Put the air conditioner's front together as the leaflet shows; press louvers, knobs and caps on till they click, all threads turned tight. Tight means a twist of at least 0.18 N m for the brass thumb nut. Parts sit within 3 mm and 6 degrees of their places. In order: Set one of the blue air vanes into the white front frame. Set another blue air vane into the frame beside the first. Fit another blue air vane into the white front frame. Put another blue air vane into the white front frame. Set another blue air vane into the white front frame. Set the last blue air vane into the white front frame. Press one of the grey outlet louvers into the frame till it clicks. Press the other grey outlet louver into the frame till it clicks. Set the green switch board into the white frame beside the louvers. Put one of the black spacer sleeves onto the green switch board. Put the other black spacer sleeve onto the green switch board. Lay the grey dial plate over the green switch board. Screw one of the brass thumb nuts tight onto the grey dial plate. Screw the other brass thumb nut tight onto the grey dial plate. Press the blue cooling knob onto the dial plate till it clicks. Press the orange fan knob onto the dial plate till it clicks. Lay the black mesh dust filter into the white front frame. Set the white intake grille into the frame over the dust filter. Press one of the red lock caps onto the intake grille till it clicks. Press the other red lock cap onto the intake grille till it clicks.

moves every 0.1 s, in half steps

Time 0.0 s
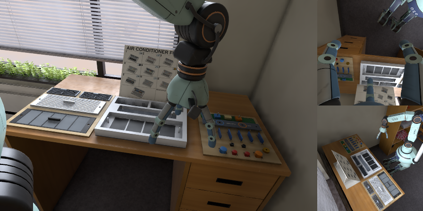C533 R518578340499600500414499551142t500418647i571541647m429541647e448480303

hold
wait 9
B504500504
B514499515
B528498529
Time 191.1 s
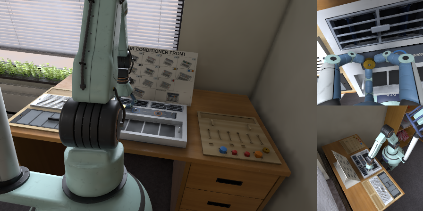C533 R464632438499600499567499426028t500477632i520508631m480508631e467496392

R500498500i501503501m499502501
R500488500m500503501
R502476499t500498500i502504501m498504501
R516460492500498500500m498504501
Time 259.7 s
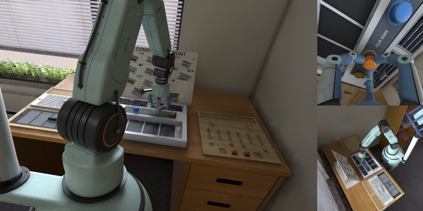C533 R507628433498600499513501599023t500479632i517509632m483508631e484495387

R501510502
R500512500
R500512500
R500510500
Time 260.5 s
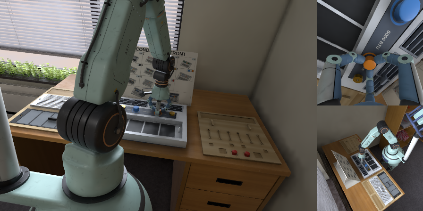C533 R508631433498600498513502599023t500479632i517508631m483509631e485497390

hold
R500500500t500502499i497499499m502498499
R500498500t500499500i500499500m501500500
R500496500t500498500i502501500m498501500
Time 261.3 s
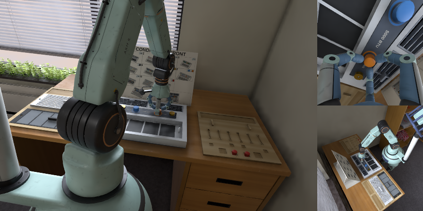C533 R507628433498600498513502599031t500475632i520510632m480511632e484496388

R502488499t500500501i501502501m499502501
Ri501502501
R500498500
Rt500506500i496498500m504498500
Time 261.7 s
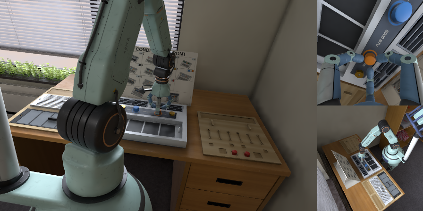C533 R508627433498600498513502599033t500475633i521512632m479512632e484495387

hold
Ri495498500
Rt500504500i496498500m504498500
Ri496498500m504498500
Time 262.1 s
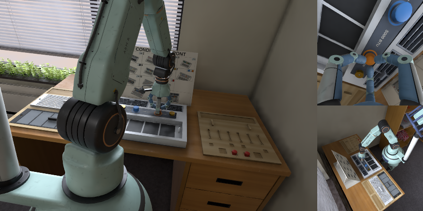C533 R508627433498600498513502599020t500482633i516509632m484510632e484495387

Rt500503500i496498500m504498500
Rt500504500i496498500m504497500
Rt500504500i496498500m504497500
Rt500504500i496498500m504497500
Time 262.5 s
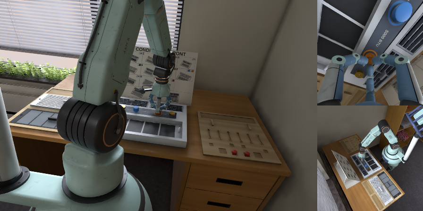C533 R508627433498600498513502599010t500487633i512507633m488506633e484495387

Rt500504500i496498500m504498500
Rt500505500i496498500m504498500
Rt500505500i496497500m504498500
Rt500505500i496497500m504498500
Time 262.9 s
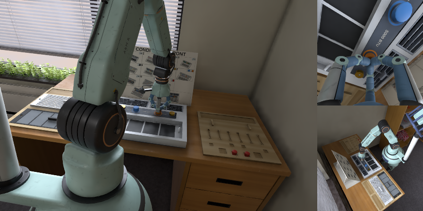C533 R508627433498600498513502599001t500492633i507504633m493504633e484495387

Rt500501499i499499499m501500499
Rt500503498i496498497m504498497
Rt500505496i493496495m507496495
Rt500510493i487493490m513492490
Rt500514489i482489483m517490484
hold
Rt500513490i483490485m516490485
R500506500
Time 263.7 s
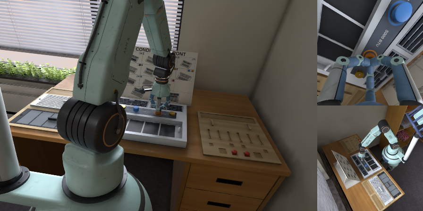C533 R508627433498600498513502599000t500494632i506503632m495503632e484495387

R500512500
R500514500t500509493i488494490m512493490
R500520500t500512490i484491485m516491485
R500524500t500513491m516490486
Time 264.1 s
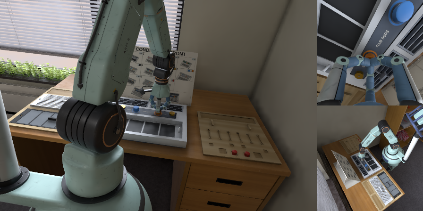C533 R508628433498600498513502599000t500494631i506503631m495503631e484496388

R500524500
R500528500
hold
hold
R500518500
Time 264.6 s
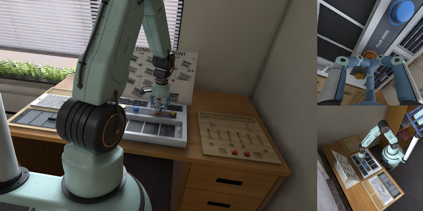C533 R508628433498600499513501599000t500494631i506503631m495503630e484496388

R500506500
R500488500
R500468500
R499464498
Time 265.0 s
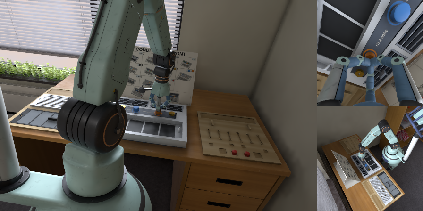C533 R508625433498600498513502599000t500495632i506504632m495504632e483494386

R499476498i483490485
R500490500
R501496502
hold
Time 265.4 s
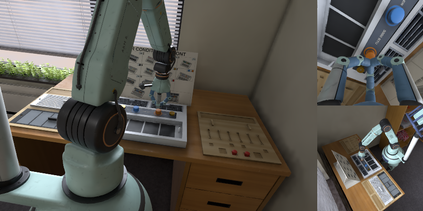C533 R508622433497600498513502599000t500494632i506503632m495504632e482493384

Rm516490485
Rt500511492i486492488m514491488 B499500500
Rt500506495i491495493m509495493 B491500500
Rt500502498i496499497m503498497 B480499500
Rt500500499i498500499m501500499 B473498500
